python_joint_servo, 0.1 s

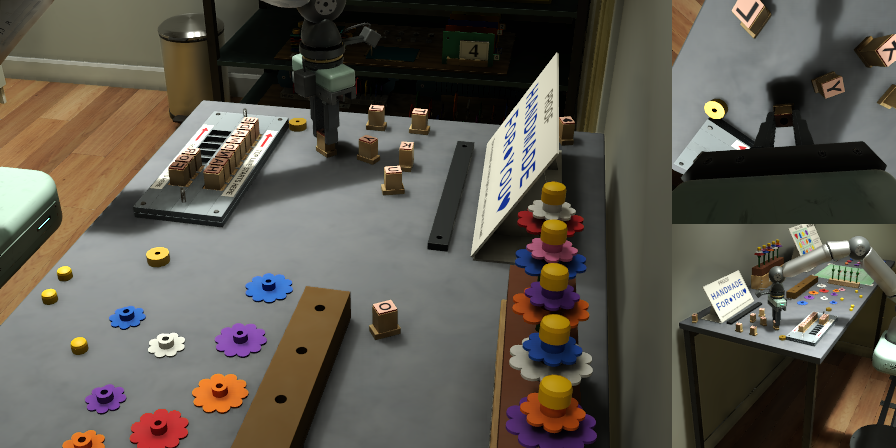R joints -27 40 0 76 0 64 159, 582 283 37, 0 0 -100, 75 -66 0, 23. Torso joints 539. Base. Camera 925 -948 668, -22 82 -53, 97 24 -3
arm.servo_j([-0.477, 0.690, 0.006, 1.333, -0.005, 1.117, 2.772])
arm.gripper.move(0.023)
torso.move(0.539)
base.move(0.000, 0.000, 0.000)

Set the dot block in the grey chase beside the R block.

arm.servo_j([-0.478, 0.685, 0.005, 1.329, -0.004, 1.126, 2.772])
arm.gripper.move(0.000)
